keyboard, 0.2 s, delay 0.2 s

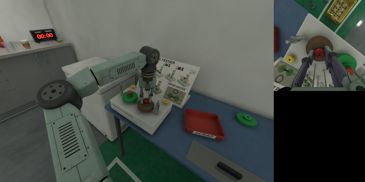R 52 403 472, 0 100 -1, -100 0 7, 31. Base. Camera 514, 0 59 80, 100 0 0

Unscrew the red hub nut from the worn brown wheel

> q25 x11
